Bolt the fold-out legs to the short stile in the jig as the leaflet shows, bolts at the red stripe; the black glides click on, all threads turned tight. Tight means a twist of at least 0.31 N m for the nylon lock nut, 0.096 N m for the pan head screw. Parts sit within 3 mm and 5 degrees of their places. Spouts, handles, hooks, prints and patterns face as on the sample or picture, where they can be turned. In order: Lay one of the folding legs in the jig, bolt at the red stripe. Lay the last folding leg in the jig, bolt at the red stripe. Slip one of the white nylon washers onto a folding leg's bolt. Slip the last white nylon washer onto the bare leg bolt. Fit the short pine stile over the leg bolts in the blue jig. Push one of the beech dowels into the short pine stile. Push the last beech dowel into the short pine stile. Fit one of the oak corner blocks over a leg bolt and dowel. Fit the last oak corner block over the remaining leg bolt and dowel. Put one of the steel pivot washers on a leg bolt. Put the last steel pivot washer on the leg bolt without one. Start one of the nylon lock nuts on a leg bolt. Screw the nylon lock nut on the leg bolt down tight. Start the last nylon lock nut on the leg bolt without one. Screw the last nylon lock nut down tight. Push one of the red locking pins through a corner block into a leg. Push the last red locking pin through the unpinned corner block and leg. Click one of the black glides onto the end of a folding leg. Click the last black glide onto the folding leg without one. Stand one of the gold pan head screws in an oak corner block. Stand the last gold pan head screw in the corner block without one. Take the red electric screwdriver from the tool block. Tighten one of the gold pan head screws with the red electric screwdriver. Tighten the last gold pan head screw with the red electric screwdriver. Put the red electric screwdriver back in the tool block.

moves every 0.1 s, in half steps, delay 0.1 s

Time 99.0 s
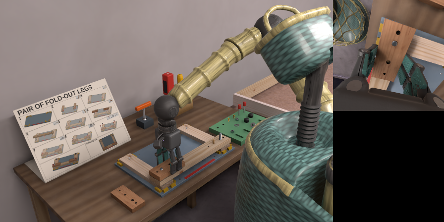C528 R496697522499600500429500571058e593592579

R500500500
R500504500
hold
hold
hold
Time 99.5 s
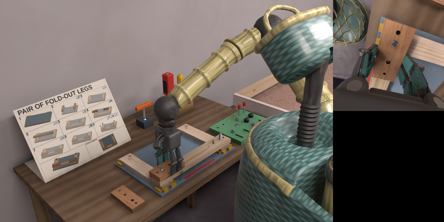C528 R496697522499600500429500571058e592592579

hold
R500498498500500500512
hold
hold
R500500500
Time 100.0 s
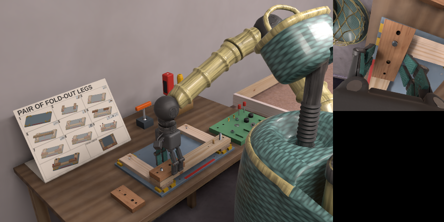C528 R496697522499600500429500571070e593592578

hold
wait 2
R500488500
R500474500
R502468500
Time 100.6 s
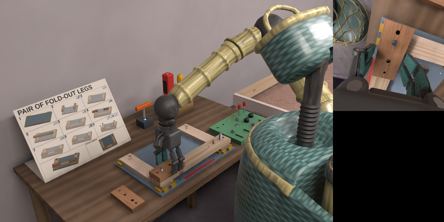C528 R496695522499600500429500571070e594591578

R504474501
R502486500
hold
hold
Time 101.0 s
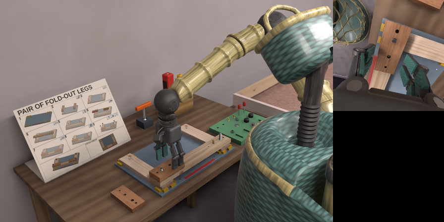C528 R497691522499600500429500571070e595589578

R500498500500500500460
R500498500
hold
hold
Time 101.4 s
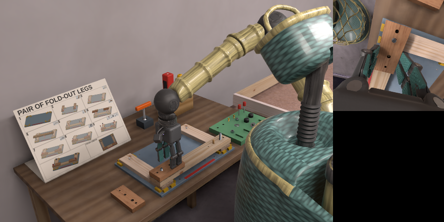C528 R497691522499600500429500571030e595589578

hold
hold
R500504500
R500512500
R500520500
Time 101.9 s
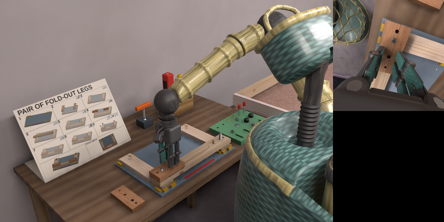C528 R497692522499600500429500571030e595590578

R500520500
R500520500
R500526500
R500534500
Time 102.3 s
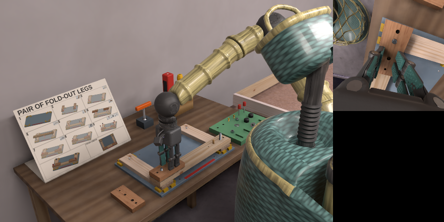C528 R497694522499600500429499571030e594590578

R500538500
R500538500
hold
hold
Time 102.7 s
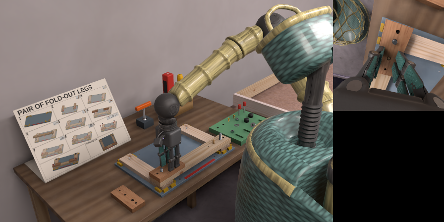C528 R497695522499600500429499571030e593591578

hold
R500512500
R498484500498504500500
R491458494500522500500
R482442488502540500500
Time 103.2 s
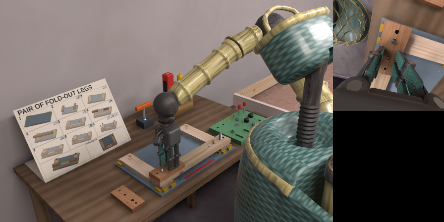C528 R496691522500600500434500575030e594588577

R464454477500554500500
R447474472500560500540
R440492468500562500540
R438502465500562500540
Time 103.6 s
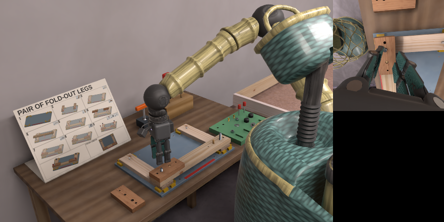C528 R486684516500600500471500596053e585580568

R438512465500562500525
R440516468500562500500
R440518468502562502500
R442520466502562502500
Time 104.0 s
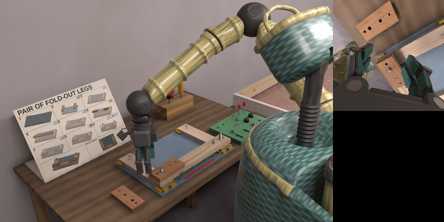C528 R473687509500600500517500599078e570576556

R442522466500562502500
R444526469500560500500
R449530472500558500500
R454532475500552502500
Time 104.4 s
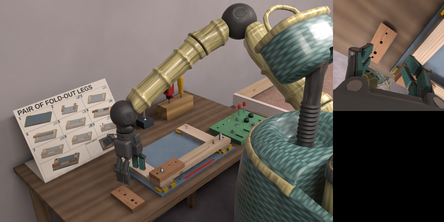C528 R461693502501600500558499581078e556575545

R467532482500536502500
R480528489500518502500
R493518496
R498506500502502500500
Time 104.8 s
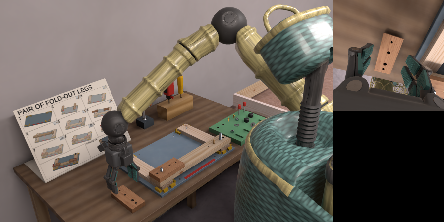C528 R456699499500600500572500570078e550576540

hold
hold
R500516500
R502530500
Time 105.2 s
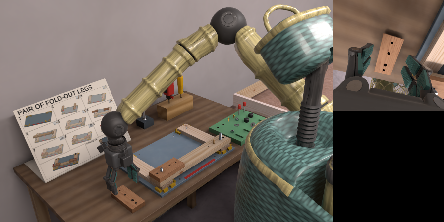C528 R456700499500600500572499569078e549576539

R502538500
R500536500
R502534500
R500532500e487508495
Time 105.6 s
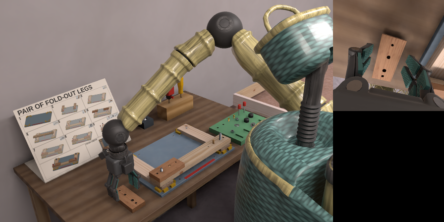C528 R457708499501600500572499570078e546580540

R500526500
R500518500
hold
hold
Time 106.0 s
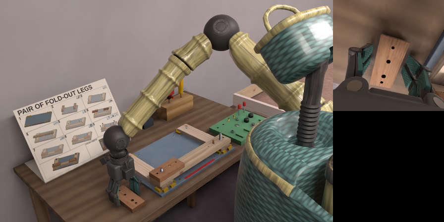C528 R456712499501600500572499570078e544581539

R500500500500500502462
R500500500
hold
hold
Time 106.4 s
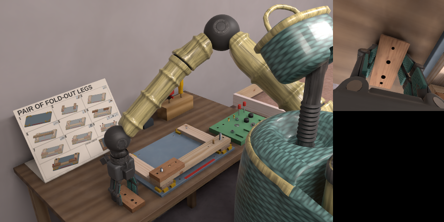C528 R456712499500600500572500570058e545581539

hold
hold
R500488500
R500472500500498498500
R504450501500490500500
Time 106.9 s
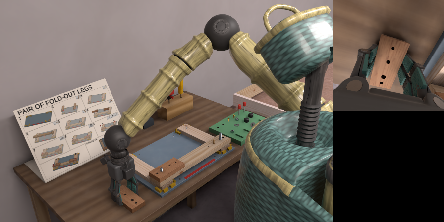C528 R456710499500600500572500570058e546580539

R507434504500482500500
R518422512500474500500
R528420521500466498500
R540424530500462500500
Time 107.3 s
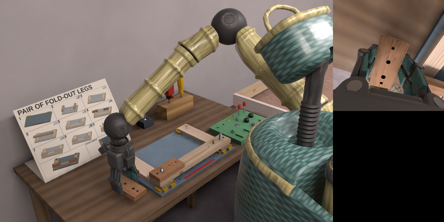C528 R459696501500600501560500580058e556575544

R553436539498462500500
R564452545498464498500e579488549
R567464550500464498500
R570472553500462498500
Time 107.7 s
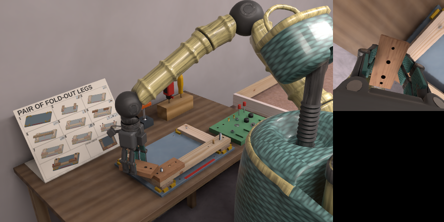C528 R471683510499600500536500593058e573572555

R572480553498462498500
R573488556498464498500
R573494556500464498500
R573496556500462498500
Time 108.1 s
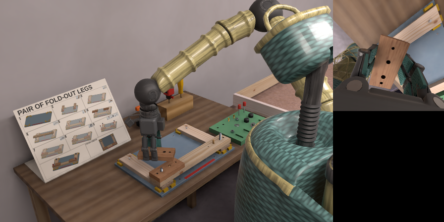C528 R486679522500600500509500600058e591575567

R573498556500462500500
R573502556500464500500
R576504554500464498500
R574504554500462498500
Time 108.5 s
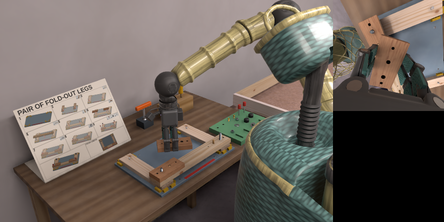C528 R502679534499600500481500598058e611581576

R573506556500464498500
R573508556500464498500
R573510556500462498500
R572512555500462498500
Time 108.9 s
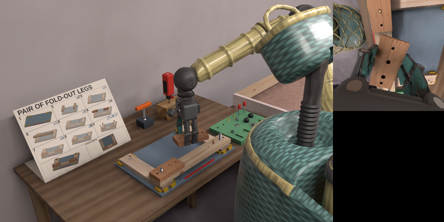C528 R518681546500600500455500589058e630588582

R572514555500464498500
R568516550500468498500
R562520545500472500500
R547524535500484500500
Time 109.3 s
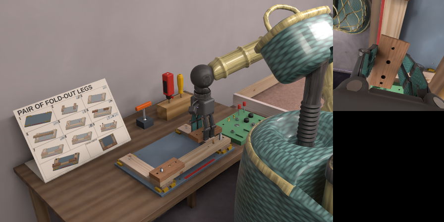C528 R533684558500600500433500574058e649596584

R530524523
R512514511500500498500
hold
R500498500
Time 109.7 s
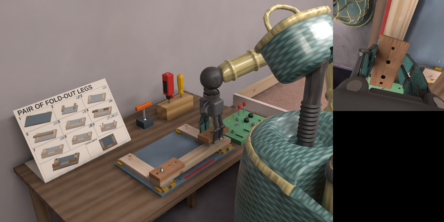C528 R538688563500600500430500571058e653599585

hold
hold
hold
R508502508
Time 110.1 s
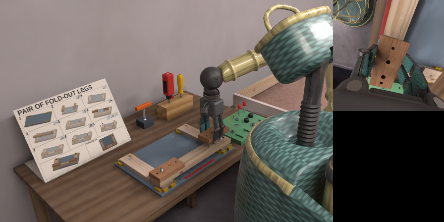C528 R538688563500600500430500571058e653599585

R517504516500502502500
R513502513
R505500505500502500500
hold
